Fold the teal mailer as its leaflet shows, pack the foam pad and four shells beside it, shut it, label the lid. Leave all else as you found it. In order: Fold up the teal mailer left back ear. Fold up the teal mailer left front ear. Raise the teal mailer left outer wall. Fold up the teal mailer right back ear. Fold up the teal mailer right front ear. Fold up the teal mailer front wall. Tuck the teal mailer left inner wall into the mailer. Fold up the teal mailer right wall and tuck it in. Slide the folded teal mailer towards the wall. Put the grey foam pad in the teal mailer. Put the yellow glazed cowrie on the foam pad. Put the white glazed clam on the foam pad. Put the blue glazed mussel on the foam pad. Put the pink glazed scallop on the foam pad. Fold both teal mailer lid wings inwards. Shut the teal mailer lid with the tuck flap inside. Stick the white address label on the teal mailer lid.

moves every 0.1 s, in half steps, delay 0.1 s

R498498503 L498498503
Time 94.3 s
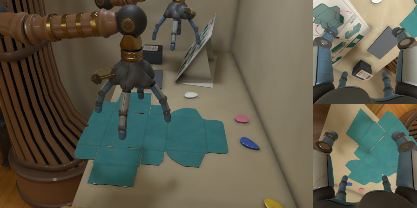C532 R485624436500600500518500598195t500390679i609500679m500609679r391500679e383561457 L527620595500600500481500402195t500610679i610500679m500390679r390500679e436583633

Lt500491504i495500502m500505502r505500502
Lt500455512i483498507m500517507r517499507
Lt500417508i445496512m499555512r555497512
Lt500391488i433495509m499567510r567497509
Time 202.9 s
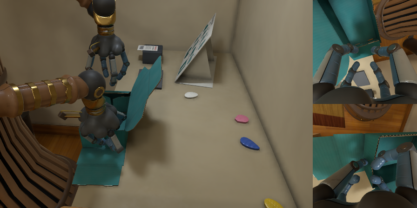C532 R459661445501595531570477567014t500501678i534500632m501534632r466500633e387566353 L457630506500600500409500458056t500537679i539500679m500461679r461500679e433588603

Lt500444481i492496507m499506508r508497507
Lt500460481i491497503m499506505r509497503
Lt500480487i494498501m500506501r506498501
Lt500493494i494499500r506499500
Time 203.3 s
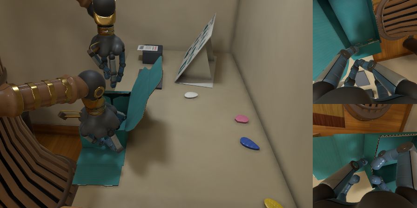C532 R459661445502595531570477567015t500500679i534500632m500534632r466500633e387566353 L457630506500600500409500458000t500478665i535496689m499464690r465497689e433588603

Lt500500499i494501496m500509496r506501496
Ri505497507 Lt500508506i493503483m501509485r507502483
Lt500513509i498504461m501505461r502503461
Rm493506511 Lt500518512i508504450m501499449r496503451
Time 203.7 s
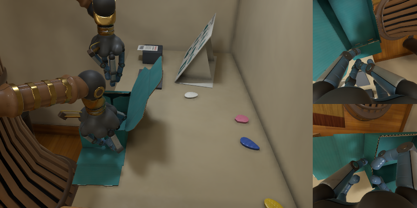C532 R459661445502595531570477567015t500500679i534500632m500534632r466500633e387566353 L457630506500600500409500458000t500475663i525496684m499471686r475497684e433588603

Lt500517512i508503462m501499457r490502464
Rt500500501 Lt500515511i510501484m500506468r490501483
Lt500511506i506500497m500495494
Lt500508505i505500497m500496496r495500496
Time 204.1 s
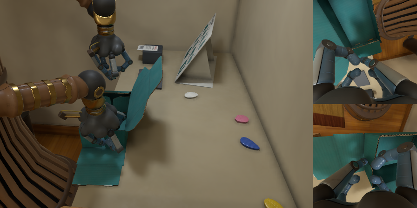C532 R459661445502595531570477567015t500499679i534500632m500534632r466500633e387566353 L457630506500600500409500458002t500492674i530500635m500470637r470500636e433588603

Rt500503498 L499502502500498500500m500497497
Rt500505497i504496507 L500514500504482500500i501500497r498500497e515488498
Rt500503498 L501530498510466499500e532472494
Rt500498501 L504538498514458497500e539468489
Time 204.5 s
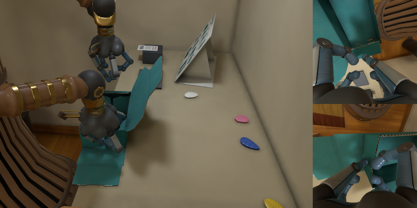C532 R459661445502595531570477567014t500501678i534500632m500534632r466500633e387566353 L457631506500600502412501453014t500500679i534500632m500466632r466500632e434587603

Rt500498501 L502540497514458497500e537468485
R498522499t500498501 L502538489510472499500e536468482
Rt500498500 L500534481505490499500e537466481
Rt500499500m493506510 L497534477503498499500e538468476
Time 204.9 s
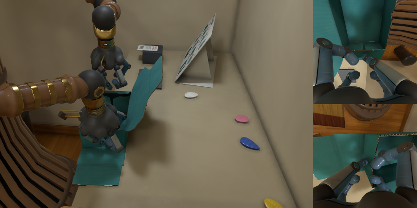C532 R459661445502595531570477567015t500500679i534499632m500534632r466500632e387566353 L457640505500599512428508431014t500500679i534500632m500466632r466500632e442580599

Ri504497507 L498534476503500499500t500501500e534470471
Rt500501500 L500528469504502500500e525482462
Ri504498507m494506509 L500524465506500501500t500502501e516496451
L501532468509500501500t500508504
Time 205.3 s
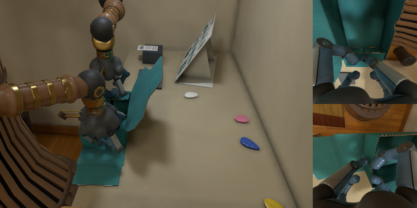C532 R459661445502595531570477567015t500499679i534500632m499534632r466500633e387566353 L457646499500599516429511431007t500493675i534500632m500466632r466500632e450574592

L501540475510502499500t500509506
L502546492514502499500t500516510
Ri505497507 L503548514518500501500
Rm495505509 L506542532521500503500e513488475
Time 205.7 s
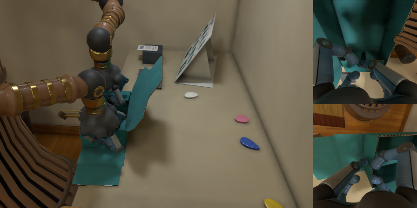C532 R459661445502595531570477567015t500500679i534500632m499535633r466500633e387566353 L456651494501597525429519432000t500478662i534500632m500466632r466500632e452574580

L507534546526500504500t500531522e526468476
L504528547521500503500t500535525e521472480
L501528540515500507500t500538527e511484490
Rt500501499m495504509 L499528529508500507500t500542528e503496499
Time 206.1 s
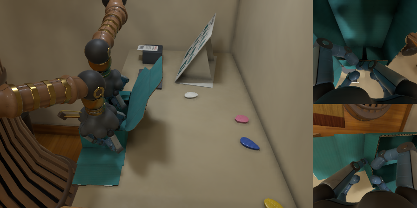C532 R459661445502595531570477567015t500500679i534500632m500535633r466500632e387566353 L458653500503590542430532437000t500475658i534500632m500466632r466500632e457568572

Rm495504508 Lt500546529
Lt500548528
Ri504497506 Lt500553528
L494528517t500554528
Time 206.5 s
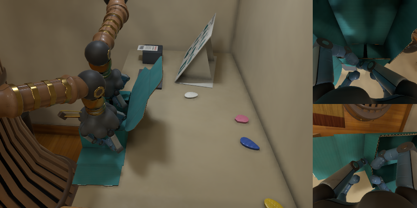C532 R459661445501595531570477567015t500500679i534500632m500534632r466500633e387566353 L458652502504589546429535439000t500476661i534500632m500466632r466500632e459565570

L494502517t500555528e510482511
L492470516t500553528e529444510
L488446512t500551524e527444514
L489438507494498506500e516464524
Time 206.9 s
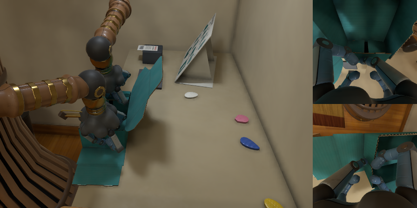C532 R459661446501595531570477567014t500500678i535500632m500534632r466500633e387566353 L459647504503589546429535438010t500496674i534500632m500466632r466500632e462558571

Rm495505509 L492454516478500505500t500529508e502482571
L500472531463500503500t500501500
L501484540456500504500t500473492
Rt500500501 L500492539456500504500t500466489
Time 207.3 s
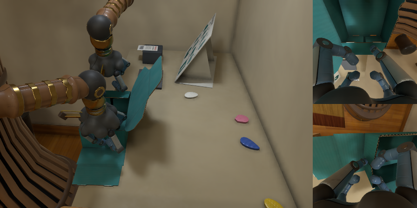C532 R459661445501595531570477567014t500500678i534500632m500534632r466500632e387566353 L458638506501595532429523434051t500536691i534500632m500466632r466500632e463553586

L499494537457500502500t500473490e442514638
L500496535457500502500e431514634
Rt500503498 L502504536457500502500e415522629
Rt500505497 L500514539460500501500e401528622
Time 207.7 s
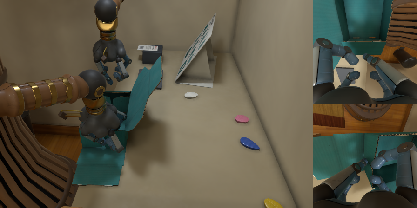C532 R459661446501595531570477567015t500500679i534500632m500534632r466500633e387566353 L458636513500600500428500430016t500502680i534500632m500466632r466500632e451556616

Rt500503498 L500518542460500501500e391528612
Rt500498500 L499522544460500501500e385526601
Rt500498500 L499534541458500500500e376530589
Rt500498501 L500546539457500502500
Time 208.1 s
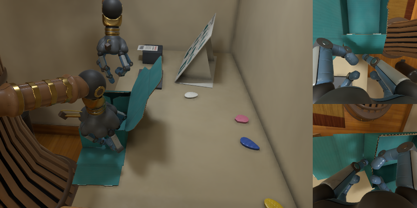C532 R459661446501595531570477567013t500502678i534500632m500534632r466500633e387566353 L458640521499595470428478434015t500501679i534500632m500466632r466500632e428562641

L501552538455500501500
L500556523462498501500
L500556504471498501500
Ri503497506 L499540495484500500500
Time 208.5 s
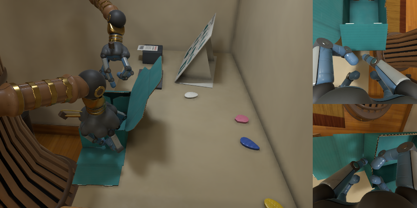C532 R459661446501595531570477567015t500499679i534500632m500534632r466500632e387566353 L458650527499581442429459443015t500501679i534500632m500466632r466500632e403569653

L500516496494500499500
hold
hold
L499496483493500500500
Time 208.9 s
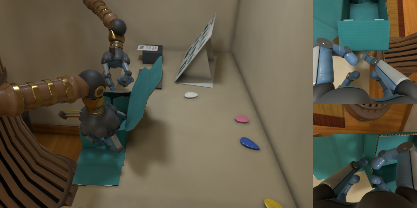C532 R459661446501595531570477567015t500499679i534500632m500534632r466500633e387566353 L458654526499576435428455447015t500501679i534500632m500466632r466500632e399573652

L497492466486500501500e497518489
Rt500501499 L496492460483500501500e494522487
Rt500501500 L496490460481500500500e486526485
L496488460477500500500e478532482
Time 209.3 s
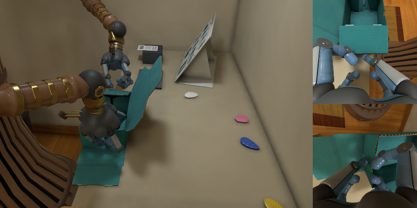C532 R459661446501595531570477567015t500500679i534500632m500534632r466500632e387567353 L458653520499571429429450451015t500500679i534500632m500466632r466500632e398576650

L498486461474500501500
Rt500499500i504498506 L499482474481500500500
L500480488488498500500
L499484490490498501500
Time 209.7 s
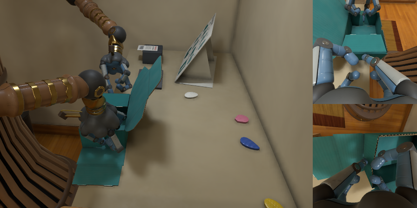C532 R459661446501595531570477567014t500500679i534500632m500534632r466500633e387566353 L457649512499558419429443460014t500500679i534500632m500466632r466500632e394582646

Rt500500499m495505508 L498488487490500501500
L499494483
Rt500501500 L499498478
Ri505497507 L500504469503500499500
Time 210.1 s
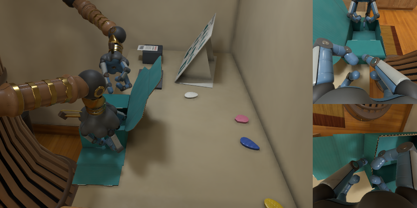C532 R459661446501595531570477567015t500499678i534500632m500534632r466500633e387566353 L457646510499553415429440463013t500499678i534500632m500466632r466500632e392584645

L499514460508500498500
L496524453522500499500t500505503
L495526457532500501500
Rt500499500 L499514471535500500500e581478474
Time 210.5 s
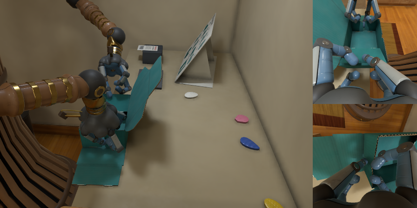C532 R459661446501595531570477567014t500500679i534500632m500534632r466500633e387567353 L457649503499560420429443459015t500501679i534500632m500466632r466500632e400584642

L500506488538500499500
Rm495505508 L500504496539500498500
L500504496537500497500t500499499
Rt500501500 L500504496536500498500
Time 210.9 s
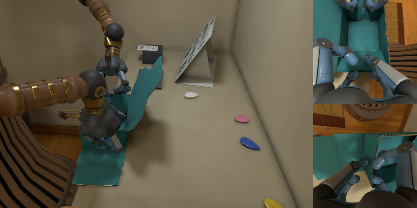C532 R459661446501595531570477567015t500499679i534500632m500534632r466500633e387566353 L457652499498579439429456445016t500502680i534500632m500466632r466500632e415580636

L500506496538500499500t500498499
L499506497538500499500e573482441
L499506497536500498500t500497499
Rt500499500 L499504497536500498500
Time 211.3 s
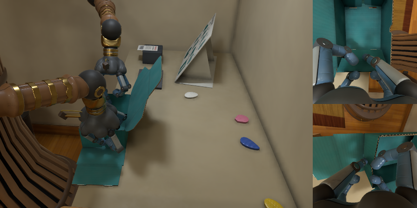C532 R459661445501595531570477567015t500500679i534500632m500534632r466500632e387566353 L457653499499593463429473435016t500502680i534500632m500466632r466500632e430577625

L499504497536500498500t500497498
L499506497536500498500t500497498e561480422
Rt500501499 L499506497536500498500t500496498
L498506499535500500500
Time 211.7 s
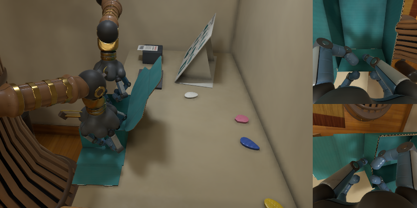C532 R459661445501595531570477567016t500499679i534500632m500534632r466500633e387566353 L457655500500599489429492430016t500501679i534500632m500466632r466500632e443574610

L500506500533500499500
Rt500501500 L499506502533500499500t500497498e536484421
L499506502533500499500
L500506500532500498500
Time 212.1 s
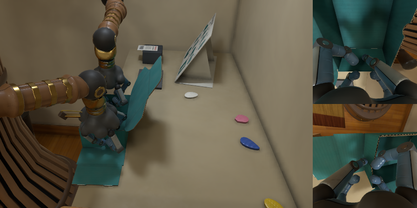C532 R459661445501595531570477567015t500499679i534500632m500534632r466500633e387566353 L457656500500599514429510431015t500500679i534500632m500466632r466500632e452571593

L499506502531500500500
L499502506526500499500
L498498511520502498500e513488459
L499496513517502499500e515480467
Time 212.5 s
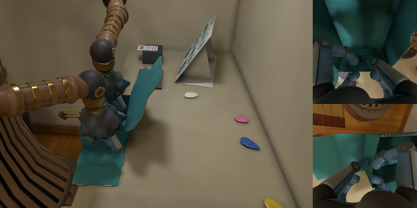C532 R459661445501595531570477567015t500500679i534500632m500534632r466500633e387566353 L457657501500593536429525434014t500500678i534500632m500466632r466500632e456569577

Rt500501499 L500496512514500499500e514480469
L500498507509500501500e510486480
Rm494505508
L498500508t500495497
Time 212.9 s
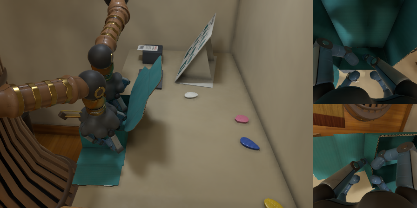C532 R459661445501595531570477567014t500500679i534500632m500534632r466500633e387566353 L458656502501589545429532438017t500502680i534500632m500466632r466500632e458566571

hold
Lt500494497
L498506508t500493496
L498512511
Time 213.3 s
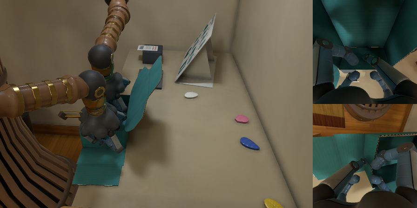C532 R459661445501595531570477567015t500500679i534500632m500534632r466500633e387566353 L458656503501589545429532438017t500503680i534500632m500466632r466500632e458565571

Rm494505508 L498516511t500492496
L498520511
Rt500501500 L499522509
L500522512
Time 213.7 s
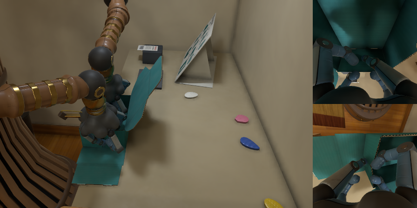C532 R459661445501595531570477567015t500500679i534500632m500535632r466500633e387566353 L457659503500589545428532438012t500497677i534500632m500466632r466500632e458567571

L500522512t500497498
hold
Lt500498498
Rm494503508 Lt500500499m501501502r501501502
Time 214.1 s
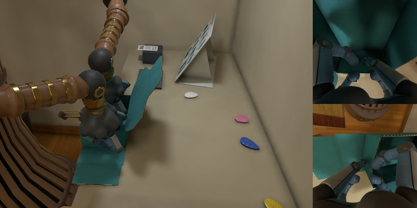C532 R459661445501595531570477567015t500500679i534500632m500535632r466500632e388566353 L457660503500589546429532438012t500497677i534500632m499465631r465500631e457567570

Lm501501503r502501502
Lr502501503
L501514510m502501503
L501494503493500500500t500498499
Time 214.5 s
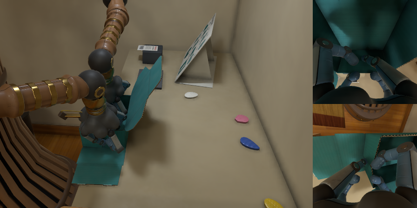C532 R459661445501595531570477567015t500500679i534500632m500535632r466500633e388567353 L458660503501589546429533438013t500498677i534500632m499466631r465500631e457567570

L501470494484500500500m502500503e506486532
Rm494503508 L503436488474500501500e510474553
Rt500500499 L502416485468504502500t500502502m499500499r500500499e507472570
Rm494504508 L498422496469522505500e507468574
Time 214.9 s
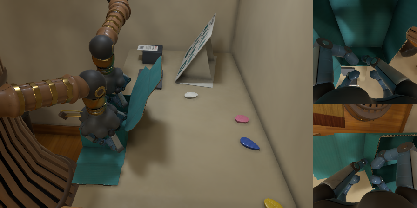C532 R459661446501595531570477568014t500500679i534500632m500534632r466500633e387566353 L458650501501594534428524435011t500497676i534500632m501466634r467501633e459564577

Ri505496506 L495438509474542508500t500503502
L495460520482562510500
Rt500502499 L494476525489574510500e508454552
L494482529492578509500r499499500e510448546
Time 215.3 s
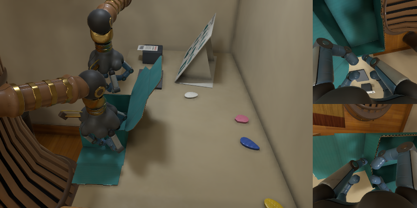C532 R459661445501595531570477567015t500499679i534500632m500534632r466500633e387566353 L458639502504599516408510463014t500500679i534500632m500466632r466501632e460557592

L494480529492578509500e507448546
Rt500503499i505497506 L494482529491578511500e503450549
L494482529493578512500e502450548
L494482529492578509500e500448547
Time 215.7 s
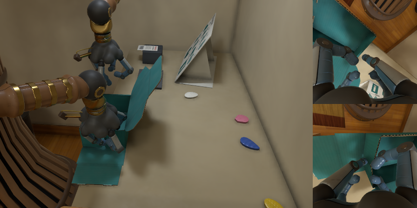C532 R459661445501595531570477567015t500500679i534500632m500534632r466500633e387566353 L456635508505600507402503522014t500500679i534500632m500466632r466500633e462545603

L495482527492576509500e497450543
L497486524493562508500e495460535
Rm493505508 L497490517496544507500
L498494508498522503500
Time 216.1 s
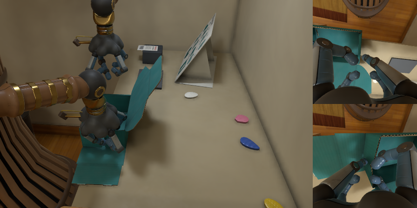C532 R459661445501595531570477567014t500500679i534500632m500534632r466500633e387566353 L456631513501600501426500567014t500500679i534500632m500466632r466500633e461534612

L499498502499506502500
hold
hold
L499500502t500501500i500500501m500499500
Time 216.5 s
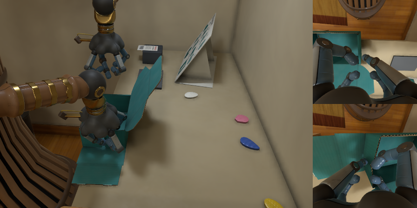C532 R459661445501595531570477567014t500500679i534500632m500534632r466500633e387566353 L455631513500600500430500572014t500500679i534500632m500466632r466500633e461533613

Lt500516506i504500513m500495513r496500513
Lt500552513i524500537m500476537r476500537
Lt500580508i555500545m500445545r445500545
Lt500588495i569500532m500431532r431500532
Rt500501499 Lt500558490
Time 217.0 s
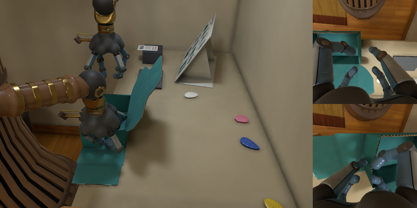C532 R459661445501595531570477567014t500500679i534500632m500534632r466500633e387566353 L455631513500600500430500572083t500547691i556500668m500444668r444499668e461533613

Lt500533489i527500499m500473499r473501499
Ri505498506 Lt500512495
Lm500497499
Lr499500500
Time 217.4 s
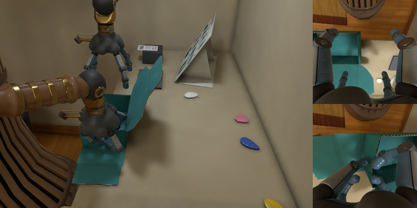C532 R459661445501595531570477567015t500500679i534500632m500534632r466500633e387566353 L455631513500600500430500571195t500608679i608500679m500392679r391500679e461533613

Lt500493500i496500500m500505500r504500500
Lt500473507i481500505m500519505r519500505
Ri504497506 Lt500471507
Lt500471505i481500504m500519504r519500504
